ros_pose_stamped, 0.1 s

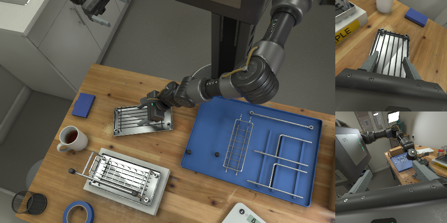R 343 -292 307, 4 100 -7, 100 -4 -3, 110. L 591 -97 54, 43 -63 -64, -83 -56 0, 66. Camera 844 344 1028, -29 -32 -90, -50 86 -15
right_pose: {position: {x: 0.3433, y: -0.2921, z: 0.3068}, orientation: {x: -0.536, y: -0.498, z: -0.484, w: 0.480}}
right_gripper: {position: 0.1100}
left_pose: {position: {x: 0.5914, y: -0.0970, z: 0.0542}, orientation: {x: 0.800, y: -0.427, z: 0.373, w: 0.197}}
left_gripper: {position: 0.0662}

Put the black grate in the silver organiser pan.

right_pose: {position: {x: 0.3431, y: -0.2919, z: 0.3069}, orientation: {x: -0.535, y: -0.498, z: -0.484, w: 0.480}}
left_pose: {position: {x: 0.5913, y: -0.0968, z: 0.0466}, orientation: {x: 0.800, y: -0.427, z: 0.373, w: 0.197}}
left_gripper: {position: 0.0669}
